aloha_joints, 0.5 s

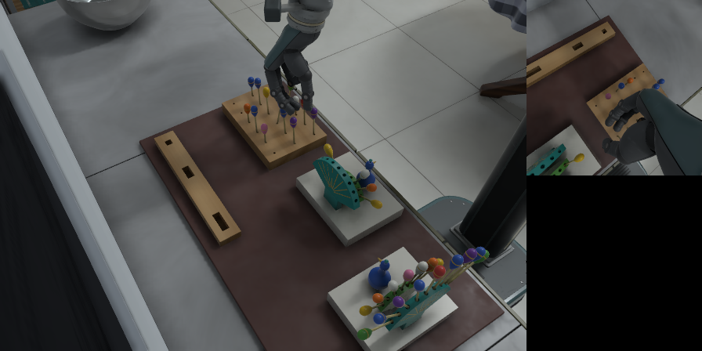R joints 108 56 -109 105 90 -77 120, 536 -181 1011, -4 57 -82, 37 -75 -54, 16, tips 15 31 125, 24 63 126, 6 63 125, -10 40 65, -21 39 59. Torso joints 700. Base. Camera 905 301 1585, -32 -52 -79, -85 53 0
[1.883, 0.975, -1.896, 1.838, 1.577, -1.336, 2.086, 0.17, 0.015, 0.031, 0.125, 0.024, 0.063, 0.126, 0.006, 0.063, 0.125, -0.010, 0.040, 0.065, -0.021, 0.039, 0.059, 0.700, 0.000, 0.000, 0.000]

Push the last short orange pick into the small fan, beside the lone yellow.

[1.910, 0.972, -1.920, 1.822, 1.438, -1.368, 1.869, 0.17, 0.015, 0.031, 0.125, 0.024, 0.062, 0.125, 0.006, 0.062, 0.125, -0.010, 0.040, 0.066, -0.021, 0.039, 0.059, 0.700, 0.000, 0.000, 0.000]
